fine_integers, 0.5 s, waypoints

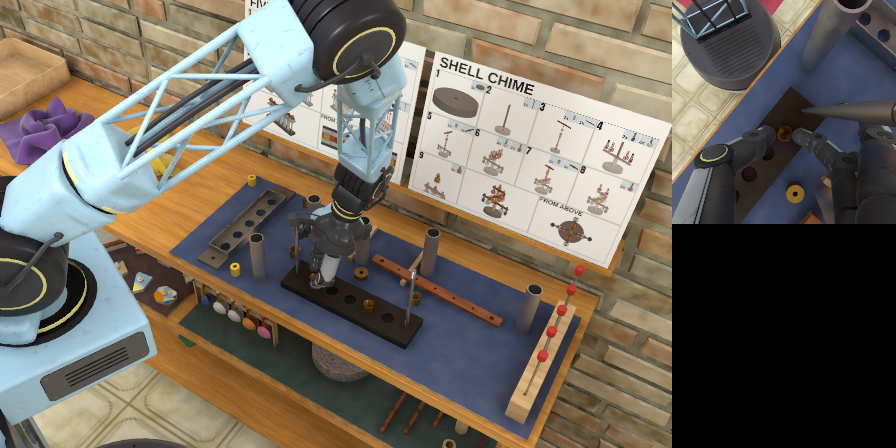R 571 56 62, -27 17 -95, 51 86 1, 22, tips 0 -24 175, 30 103 173, 0 22 178, -30 103 173. Camera 79 -702 1078, 42 58 -70, 82 -57 1
57071,5583,6163,-7400,-27352,-1338,2203,0,-2367,17540,3034,10346,17304,0,2166,17794,-3034,10344,17306

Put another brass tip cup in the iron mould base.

58107,3286,14493,-3749,-28728,-935,3413,0,-3013,17546,3034,11957,16136,0,2795,17805,-3034,11954,16189
